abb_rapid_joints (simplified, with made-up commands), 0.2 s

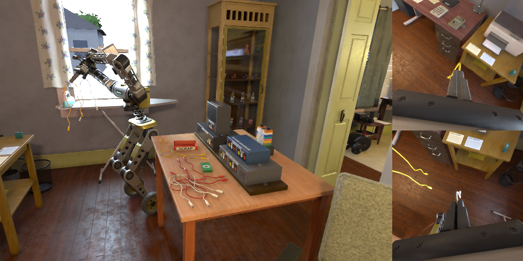R joints 141 52 -78 117 -60 105 63, 309 -180 1214, 46 8 -88, 17 -98 0, 3. L joints 149 19 -105 98 -79 80 79, 453 39 1217, 71 5 -71, 6 -100 -1, 0. Torso joints 350. Base. Camera 870 1818 1409, -62 -72 -31, -76 65 2
T_ROB_R: MoveAbsJ [140.9,52.4,-77.8,117.4,-60.2,104.9,63.2], v10, fine, tool0;
T_ROB_R: g_MoveTo 2.6;
T_ROB_L: MoveAbsJ [148.6,18.8,-105.4,98.4,-79.2,80.0,78.8], v10, fine, tool0;
T_ROB_L: g_MoveTo 0.0;
Set_torso [349.6];
Set_base [0.0,0.0,0.0];

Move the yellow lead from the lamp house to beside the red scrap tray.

T_ROB_R: MoveAbsJ [140.9,52.5,-77.8,117.5,-60.2,104.9,63.2], v50, fine, tool0;
T_ROB_R: g_MoveTo 3.9;
T_ROB_L: MoveAbsJ [148.6,18.7,-105.4,98.3,-79.2,80.1,78.8], v50, fine, tool0;
Set_base [6.3,0.0,0.7];
